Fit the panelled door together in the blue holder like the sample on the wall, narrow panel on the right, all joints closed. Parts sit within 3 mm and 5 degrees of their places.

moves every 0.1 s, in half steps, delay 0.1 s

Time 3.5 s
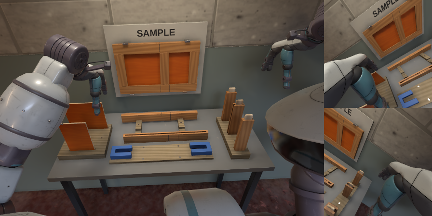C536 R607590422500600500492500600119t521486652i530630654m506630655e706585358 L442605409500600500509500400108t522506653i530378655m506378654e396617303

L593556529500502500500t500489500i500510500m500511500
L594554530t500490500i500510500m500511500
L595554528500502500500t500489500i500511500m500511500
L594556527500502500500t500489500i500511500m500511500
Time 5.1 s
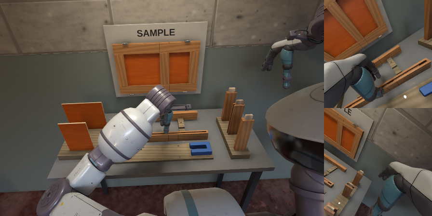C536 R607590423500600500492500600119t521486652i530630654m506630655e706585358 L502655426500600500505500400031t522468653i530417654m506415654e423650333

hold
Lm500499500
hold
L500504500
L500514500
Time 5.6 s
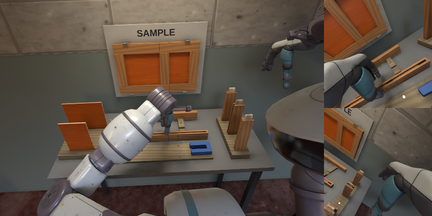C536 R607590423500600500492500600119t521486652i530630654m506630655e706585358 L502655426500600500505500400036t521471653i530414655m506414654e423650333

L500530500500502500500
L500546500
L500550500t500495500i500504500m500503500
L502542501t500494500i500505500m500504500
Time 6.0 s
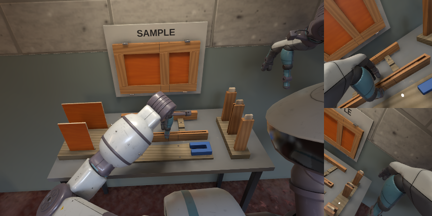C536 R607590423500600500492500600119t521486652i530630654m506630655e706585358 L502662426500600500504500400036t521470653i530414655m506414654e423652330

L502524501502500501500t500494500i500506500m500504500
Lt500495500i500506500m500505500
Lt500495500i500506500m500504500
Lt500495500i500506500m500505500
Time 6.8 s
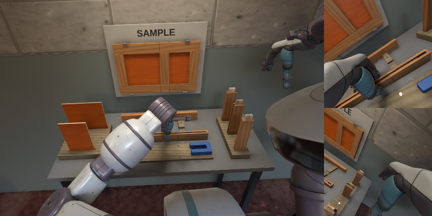C536 R607590423500600500492500600119t521486652i530630654m506630655e706585358 L502667426499600501504501400018t522464653i530425655m506425654e423655328

Lt500497500i500502500m500500499
Lt501490498i500506499m500501499
Lt501483496i500510497m500503498
Lt501483495i500510496m500505498
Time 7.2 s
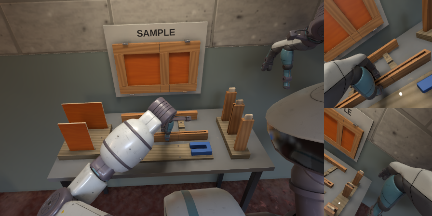C536 R607590423500600500492500600119t521486652i530630654m506630655e706585358 L502667426499600501504501400016t522463653i530426654m506426654e423655328

Lt501483495i500511496m500507497
hold
Lm500506498
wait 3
L500492500
L500480500
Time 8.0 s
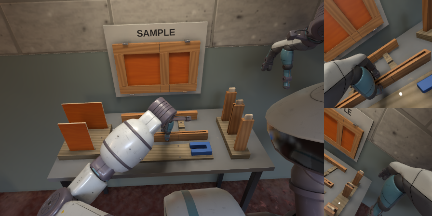C536 R607590423500600500492500600119t521486652i530630654m506630655e706585358 L502667426499600501504501400015t522462653i530427654m505426654e423655328

L500462500
L499448497
L495442485e491474515
L490446470e483472501
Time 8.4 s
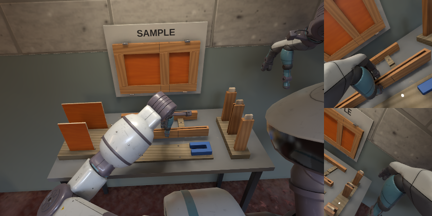C536 R607590423500600500492500600119t521486652i530630654m506630655e706585358 L502659426500600501504501400015t522462653i530427654m505426654e423653331

L483466447e470480477
L480484429e463486456
L479500419e459490444
L480500426e462486444
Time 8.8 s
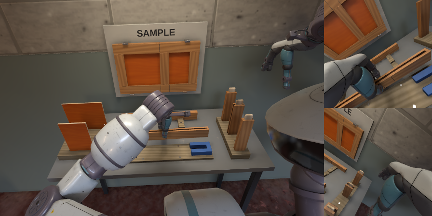C536 R607590423500600500492500600119t521486652i530630654m506630655e706585358 L499653414499600501504501400015t522462653i530427654m505426654e418649327

L486502447
L491502469
hold
L499500497
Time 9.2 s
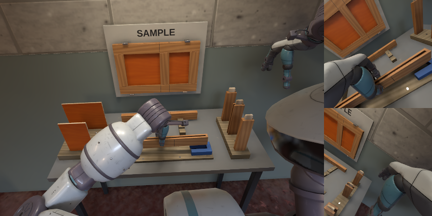C536 R607590422500600500492500600119t521486652i530630654m506630655e706585358 L497653405500600501504501400015t522462653i530427654m505426654e412646317

hold
hold
hold
L500504500
L502508501
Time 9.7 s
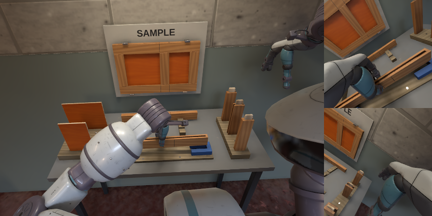C536 R607590423500600500492500600119t521486652i530630654m506630655e706585358 L497653405500600501504501400015t522462653i530427654m505426654e412646317

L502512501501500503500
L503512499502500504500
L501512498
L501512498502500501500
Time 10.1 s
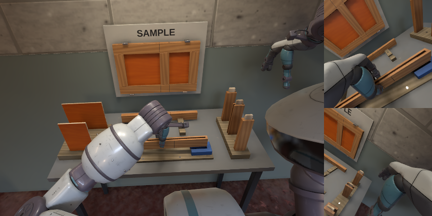C536 R607590423500600500492500600119t521486652i530630654m506630655e706585358 L497656405498600501504501400015t522462653i530427654m505426654e412647317

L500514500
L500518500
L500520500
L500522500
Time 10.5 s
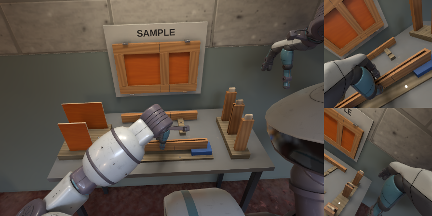C536 R607590423500600500492500600119t521486652i530630654m506630655e706585358 L497659405498600502504502400014t521461653i530427654m505427654e412649315

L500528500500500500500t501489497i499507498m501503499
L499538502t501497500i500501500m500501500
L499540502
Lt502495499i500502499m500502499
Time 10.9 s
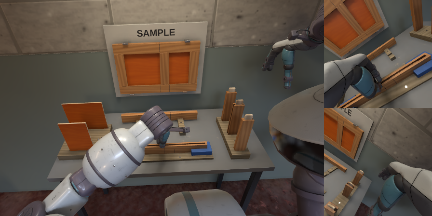C536 R607589422500600501492499600119t521486652i530630654m506630655e706585358 L497659405498600504504504400002t521453650i530433652m506429653e412649315

hold
Lt502494498i500504499
hold
R493504512t500503501i500497501m500497500 L499540502t502495499i500503500
R486506519t500506501i500493501m500493500 Lt501501501i500496501m500497500
R471512536t500510501i500490501m500490500 L499534502t501508503i500490503m500493502
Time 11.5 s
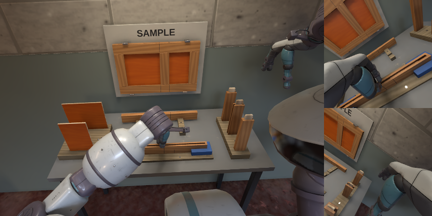C536 R607589422500600501492499600119t521488652i530628654m506629654e706585358 L497659405498600504504504400002t521453650i530433652m506429653e412649315

R452520555500502500500t500511501i500490500m500489500 L499522502t500514503i500484503m500488502
R436526573500504500500t500511500i500491500m500489500 L499496502t501520503i500479503m500486501
R425528583500504500500t500510500i500490500m500489500 L499460502t501523504i500485501m500491500
R425528583500504500500t500510500i500490500m500489500 L497420501i500495500e500468538
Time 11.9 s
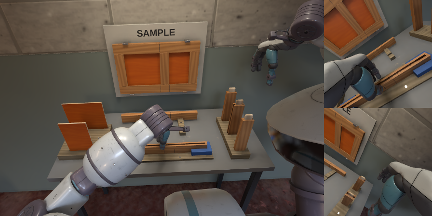C536 R597593434500600500493500600093t522502654i530614655m506615654e699586366 L497658405498600502504502400030t521466652i530415655m506416654e412649315

R426526579t500510500i500490500m500489500 L499396497t500502500i500501500
R434538572503504499500t500511500i500490500m500489500 L501392498t500497500
R442558563t500510500i500489500m500489500 L502392501t500496500
R460578546t500509500i500489500m500489500 L501394503e503436556
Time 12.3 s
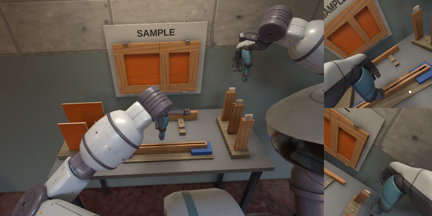C536 R583600449501600499496501600067t522514654i530601655m506601655e684588379 L497638405498600503504503400038t522472653i530413655m506414654e413642324

R479588522t500509500i500495500m500495500 L500394500e494418548
R496578507502502501500t500508500i500495500m500495500 L499392497e488404542
R501556498t500502500i500496500m500497500 L499392497e491408537
R501532498t500498500i500498500m500499500 L483400501e484406518
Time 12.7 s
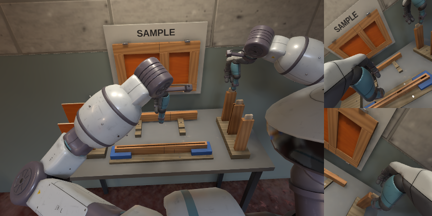C536 R579615454501600500497500600048t522525654i530592655m506592655e680595382 L497616405498600502504503400037t522471654i530414655m506414654e413628334

R500514500t500506499i500495499m500497499 L461412502e463396480
Rt500501500i500499500m500499500 L432436503e440394433
Rt500503500i500498500 L407462502e433420400
Rt500499500i500501500 L390488503e442460392
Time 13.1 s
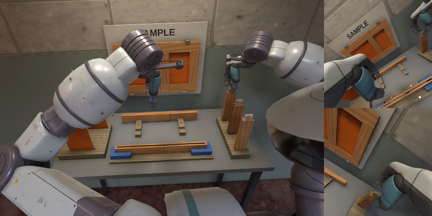C536 R579618454500600500497500600043t522526653i530589655m506590654e681597381 L488600405498600502504502400037t522471654i530414655m506414654e406607332

L384498506e451484392
L383498508498500499500e460486400
L384498506498500499500
L385498504
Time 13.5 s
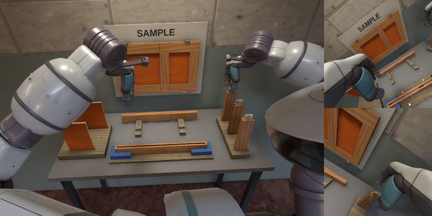C536 R578618454500600500497500600043t522526653i530589654m506590654e681597381 L465599406498600501504501400037t522471654i530414655m506414654e396601311

L385498504
L385498504
L384500506500500500500
L384498506
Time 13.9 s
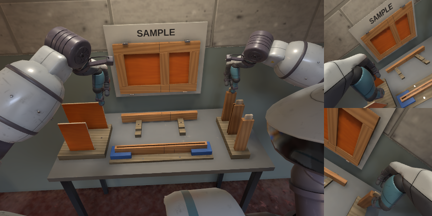C536 R579618453500600500497500600044t521526653i530589654m506590654e681597381 L441598406499600501504501400037t522471654i530414655m506414654e391598294

L384498506
L385498504498498499500
L385496504
L388496506
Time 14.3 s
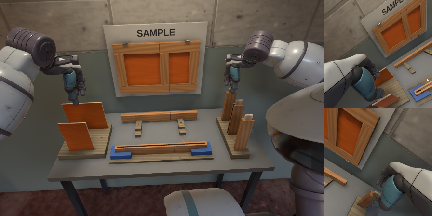C536 R579618453500600500497500600044t521526653i530589654m506590654e681597381 L418598407500600500504500400037t522471654i530414655m506414654e389595284

L395498506
L415500504500500500500
L441500501
L468500502
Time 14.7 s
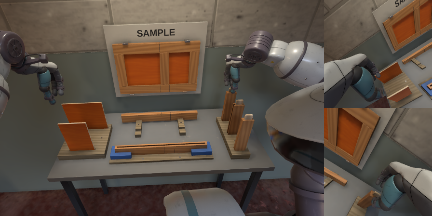C536 R578618453500600500497500600044t521526653i530589654m506590654e681597381 L398597408500600500504500400037t522471654i530414655m506414654e389594281

L487498502
hold
hold
hold
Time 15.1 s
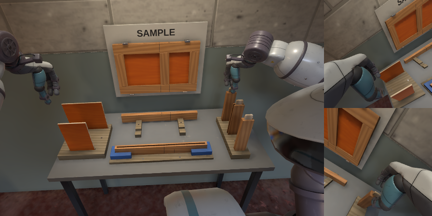C536 R579618454500600500497500600044t521526653i530589654m506590654e681597381 L396597408500600500504500400037t522471654i530414655m506414654e389594281

R500512500
R502528501500498500500
R503550499
R503560499t500502500i500499500m500498500
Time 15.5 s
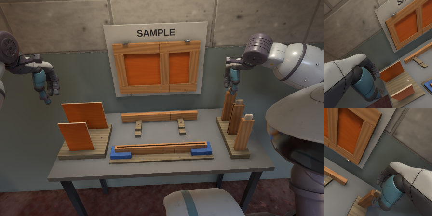C536 R579623454500600500496500600044t521526653i530589654m506590654e682599380 L396597408500600500504500400037t522471654i530414655m506414654e389594281

R500556500t500505500i500496500m500495500
R500542500m500495500
R500522500t500504500i500495500m500495500
Rt500504500i500495500m500495500
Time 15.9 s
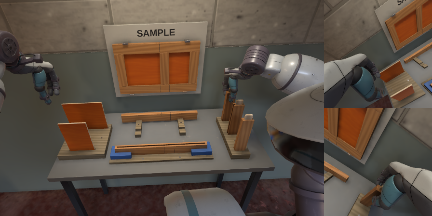C536 R579632454500600500496500600035t522530653i530586654m506585654e683603379 L396597408500600500504500400037t522471654i530414655m506414654e389594281

Rm500495500
Rt500504500i500495500m500495500
Rt500504500i500495500m500495500
Rt500504500i500495500m500495500
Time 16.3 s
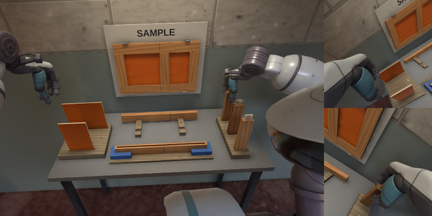C536 R579632454500600500496500600025t522534653i530580655m506579655e683604379 L396597408500600500504500400037t522471654i530414655m506414654e389594281

Rt499504500i500495500m500495500
Rt499504500i500495500m500495500
Rt499500500i500495500m500499500
Rt500504499i500499499m500499499
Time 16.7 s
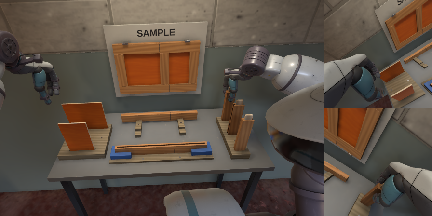C536 R579632454500600500496500600017t521537654i530575655m506574655e683603379 L396597408500600500504500400037t522471654i530414655m506414654e389594281

Rt501510497i500496498m500498498
Rt502515496i500494497m500496498
Rt501515496i500492497m500495498
hold
hold
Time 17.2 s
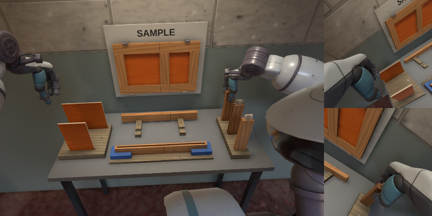C536 R579632454500600500496500600015t522539653i530574654m506574654e683604379 L396597408500600500504500400037t522471654i530414655m506414654e389594281

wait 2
R500494500
R500482500
R498460499
R498436499
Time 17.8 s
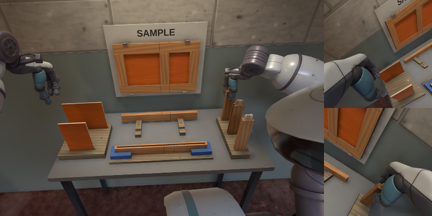C536 R579631454500600500496500600015t522539653i530574654m506574654e683603379 L396597408500600500504500400037t522471654i530414655m506414654e389594281

R489424495
R471426489
R446444481e463464526
R425470473
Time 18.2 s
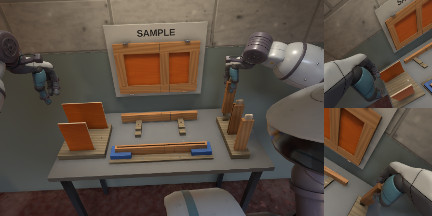C536 R577617452500600500496500600015t522539653i530574654m506574654e680597382 L396597408500600500504500400037t522471654i530414655m506414654e389594281

R409490465
R398498460
R394500458
R394502458
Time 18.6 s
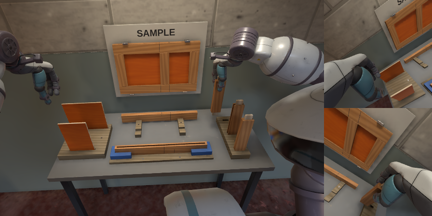C536 R560613446500600500496500600015t522539653i530574654m506574654e668593389 L396597408500600500504500400037t522471654i530414655m506414654e389594281

R394500458
R394498458
R391498459
R393500460e411460523
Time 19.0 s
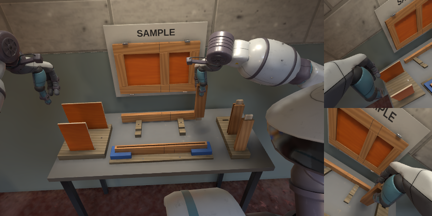C536 R538614437500600500496500600015t522539653i530574654m506574654e650591396 L396597408500600500504500400037t522471654i530414655m506414654e389594281

R394502458e414454518
R396498459e410446513
R394500458e403448509
R394498458e405438502
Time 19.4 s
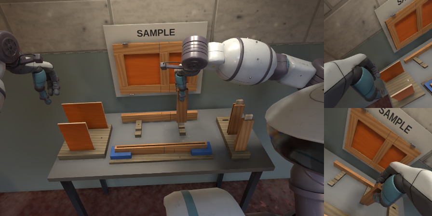C536 R517614429501600500496500600015t522539653i530574654m506574654e631583400 L396597408500600500504500400037t522471654i530414655m506414654e389594281

R394498458e408438497
R394498458e400456495
R394500458
R394500458
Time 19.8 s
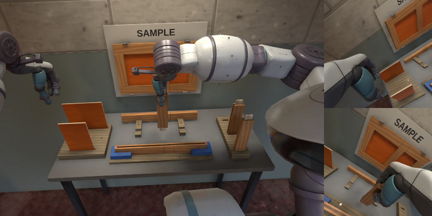C536 R495614421501600500496500600015t522539653i530574654m506574654e611572399 L396597408500600500504500400037t522471654i530414655m506414654e389594281

R396500459
R394498458e396456474 Le500500500
R394498458e398424460
R396496459e400434457
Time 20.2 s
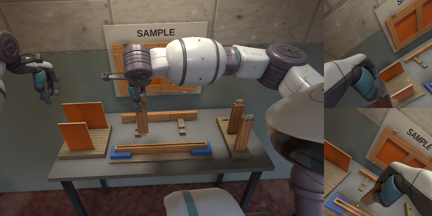C536 R474614412501600500496500600015t522539653i530574654m506574654e590568396 L396597408500600500504500400037t522471654i530414655m506414654e389594281

R407500464
R425504473
R449512483
R473520490
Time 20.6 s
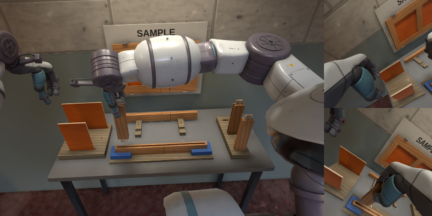C536 R455614405501600500496500600015t522539653i530574654m506574654e571560389 L395597408500600500504500400037t522471654i530414655m506414654e389594281

R490520494
hold
hold
hold
